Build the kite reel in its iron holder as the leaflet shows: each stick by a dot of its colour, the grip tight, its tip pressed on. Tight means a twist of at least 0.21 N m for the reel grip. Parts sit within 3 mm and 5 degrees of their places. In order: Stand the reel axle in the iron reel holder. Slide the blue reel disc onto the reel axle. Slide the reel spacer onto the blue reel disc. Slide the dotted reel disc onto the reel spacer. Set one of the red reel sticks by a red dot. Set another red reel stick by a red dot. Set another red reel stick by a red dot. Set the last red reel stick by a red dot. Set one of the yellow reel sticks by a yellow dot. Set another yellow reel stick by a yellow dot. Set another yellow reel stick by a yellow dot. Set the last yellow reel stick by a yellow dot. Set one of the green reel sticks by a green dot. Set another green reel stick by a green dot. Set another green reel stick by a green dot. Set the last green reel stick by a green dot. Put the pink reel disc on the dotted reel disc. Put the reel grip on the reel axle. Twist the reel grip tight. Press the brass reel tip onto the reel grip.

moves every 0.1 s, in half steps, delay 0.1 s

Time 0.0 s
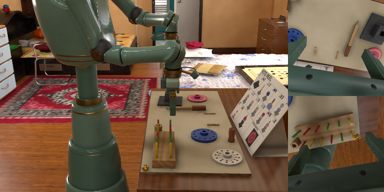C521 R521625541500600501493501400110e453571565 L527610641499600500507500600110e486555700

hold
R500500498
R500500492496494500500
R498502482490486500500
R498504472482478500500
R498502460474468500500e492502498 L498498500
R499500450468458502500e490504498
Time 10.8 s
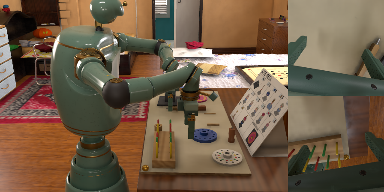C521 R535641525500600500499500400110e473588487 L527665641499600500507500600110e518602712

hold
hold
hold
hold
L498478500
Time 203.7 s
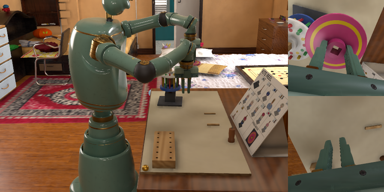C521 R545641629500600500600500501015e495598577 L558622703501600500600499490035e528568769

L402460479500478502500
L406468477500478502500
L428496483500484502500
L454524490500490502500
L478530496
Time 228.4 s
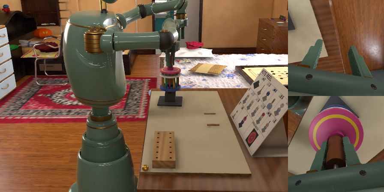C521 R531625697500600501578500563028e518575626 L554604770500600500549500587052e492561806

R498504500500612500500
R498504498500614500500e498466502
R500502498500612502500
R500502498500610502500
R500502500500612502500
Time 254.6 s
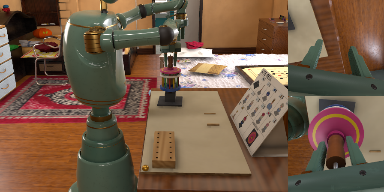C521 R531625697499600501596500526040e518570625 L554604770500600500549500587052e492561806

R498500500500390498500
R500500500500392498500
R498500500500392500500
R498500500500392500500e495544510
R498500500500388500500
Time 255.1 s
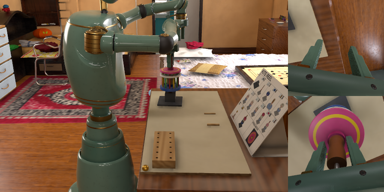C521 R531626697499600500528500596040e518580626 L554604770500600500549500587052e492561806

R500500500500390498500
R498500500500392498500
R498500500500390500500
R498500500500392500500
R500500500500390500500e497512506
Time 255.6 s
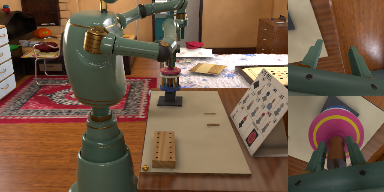C521 R531626697500600500432500573040e516590629 L554604770500600500549500587052e492561806

R500500500500392500500e502496500
R500500500500420500500
R498498500500462500500
R498498500
R498498500500500500460
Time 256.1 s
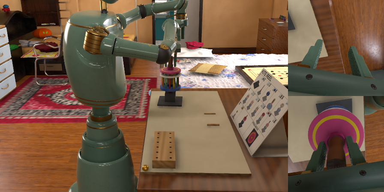C521 R531626697500600500400500503040e516592630 L554604770500600500549500587052e492561806

hold
hold
hold
hold
R500500500500528500500
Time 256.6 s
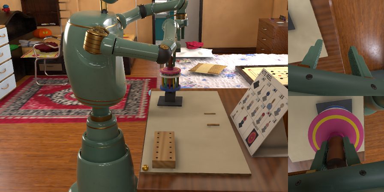C521 R531626697500600500400500503029e516592630 L554604770500600500549500587052e492561806

R500500500500572500500
R500500500500602500500
R498500498500610498500
R498500498500608498500
R500500500498608500500
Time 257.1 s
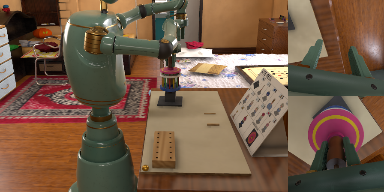C521 R531626697499600501424499565029e517585627 L554604770500600500549500587052e492561806

R502500500498610500500
R500500498498610500500
R500498498498610500500e500464496
R500498498498608500500
R500498498498610500500
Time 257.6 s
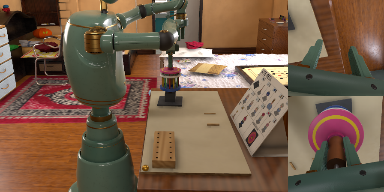C521 R531626697499600501516499599029e518574625 L554604771500600500549500587052e492561806

R498498498498610500500
R498498498498610500500
R498498498498608500500
R498498498498608502500
R498498498498608502500
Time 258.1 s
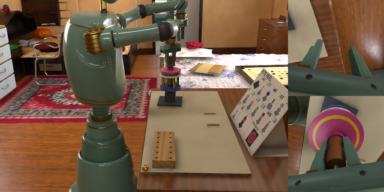C521 R531626697500600501593500537029e518563626 L554604770500600500549500587052e492561806

R498498498498610502500
R498498500500610502500
R498498500500610500500
R498498500500610500500
R498498500500608500500
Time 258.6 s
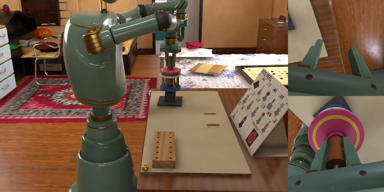C521 R531626697500600500580500440029e515552629 L554604770500600500549500587052e492561806

R498498500500608500500
R498498500500610500500
R500498500500610500500e489478511
R500498500500610500500e498496504
R500498500500610500500e500500500
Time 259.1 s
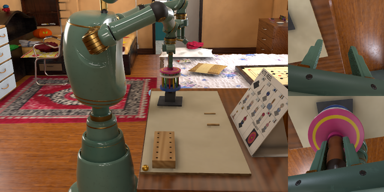C521 R531626697500600500489500401029e511543633 L554604770500600500549500587052e492561806

R498498500500610500500
R498498500500610500500
R498498500500582500500
R498498500500536500500
hold
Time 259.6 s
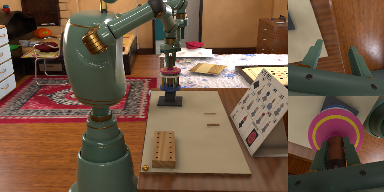C521 R531626697500600500413500451029e509539636 L554604770500600500549500587052e492561806

hold
R498496500500498500515
R498496500500498500511
hold
R500500498500472500500
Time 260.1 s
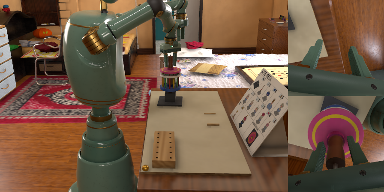C521 R531626697500600500411500454040e508538636 L554604770500600500549500587052e492561806

R500500500500428500500
R500500500500400500500
R500500498500392500500
R498500498500390500500
R498500500500390500500
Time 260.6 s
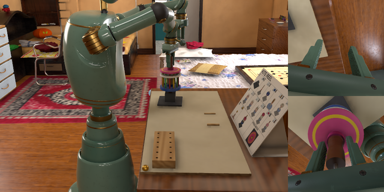C521 R531626697499600500458500409040e513545632 L554604770500600500549500587052e492561806

R500500500500390500500
R500502500500390498500
R498502500500390498500
R498500500500392500500
R498500500500390500500
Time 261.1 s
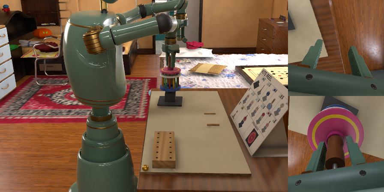C521 R531626697500600500557500418040e517557627 L554604770500600500549500587052e492561806

R500500500500390500500
R498500500500392500500
R498500498500392500500
R498500500500390498500
R500500500500390498500
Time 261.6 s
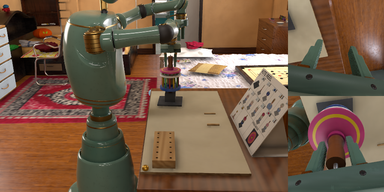C521 R531626697499600501600501507040e518568625 L554604770500600500549500587052e492561806

R500500500500392500500
R498500500500392500500
R498500500500392498500
R498500500500390498500
R498500500500392500500e495542510
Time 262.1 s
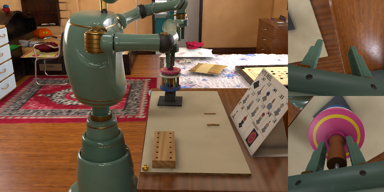C521 R531626697500600501545500589040e518578626 L554604770500600500549500587052e492561806

R498500500500390500500
R500500500500392500500
R500500500500390500500
R498500500500392500500e491540513
R498498500500392498500e493528509
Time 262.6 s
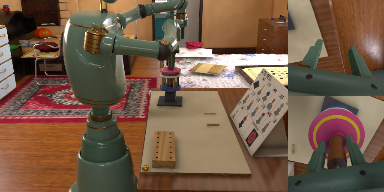C521 R531626697499600500446499584040e516588628 L554604770500600500549500587052e492561806

R498498500500390498500e498508502
R498498500500390500500e500498500
R500500500500420500500e502496498
R500500500500464500500
hold
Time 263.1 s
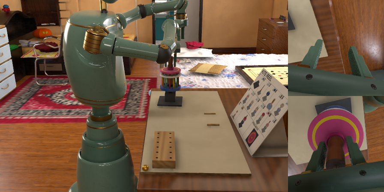C521 R531626697500600500400500506040e516592629 L554604770500600500549500587052e492561806

R498498500500500500460
hold
hold
hold
hold
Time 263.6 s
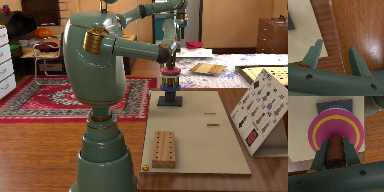C521 R531626697500600500400500503028e516591629 L554604770500600500549500587052e492561806

R498500500500528500500
R498500500500570500500
R500500500502596500500
R500500498500602500500
R500500498500604500500
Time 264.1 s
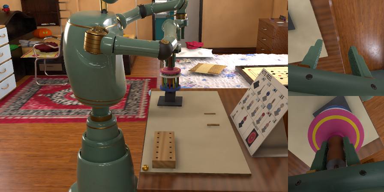C521 R531626697500600500416500554028e517587628 L554604770500600500549500587052e492561806

R500500500500604500500e504466496
R500498500500604500500
R500498498500606500500
R500498498498604500500
R500498500498604500500
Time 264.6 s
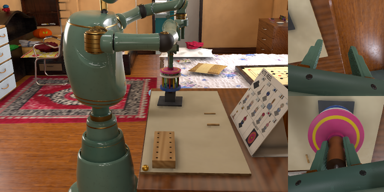C521 R531626697499600501498499600028e518577625 L554604770500600500549500587052e492561806

R498498500498604500500
R498498498498604500500
R500498498498604500500e498466504
R500498498498604500500
R498498498498606500500
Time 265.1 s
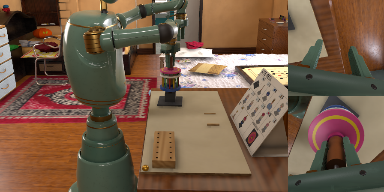C521 R531626697500600501582500557028e518567626 L554604771500600500549500587052e492561806

R498498498500606500500
R498498498500604502500
R498498500500606502500
R498498500500604500500
R498498500500604500500
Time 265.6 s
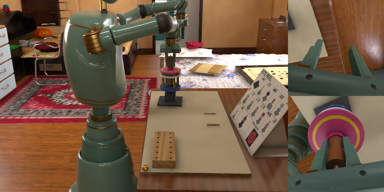C521 R531626697500600501593500463028e516556627 L554604770500600500549500587052e492561806

R500498500500592500500
R500498500500574500500
R498498500500560500500
R498498500500556500500
R498498500500554500500
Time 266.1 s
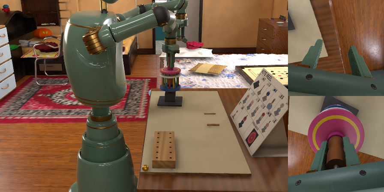C521 R531626697500600500544500410028e514548631 L554604770500600500549500587052e492561806

R498498500500556500500
R498498500500558500500
R498496500500558500500e496490504
R500496498500556500500
R500496498500556500500e498496500
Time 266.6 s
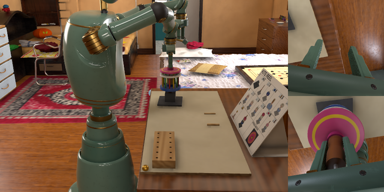C521 R531626697500600500494500400028e512544633 L554604771500600500549500587052e492561806

R500496498500544500500
R500498498500522500500
hold
hold
R500498498500504500518
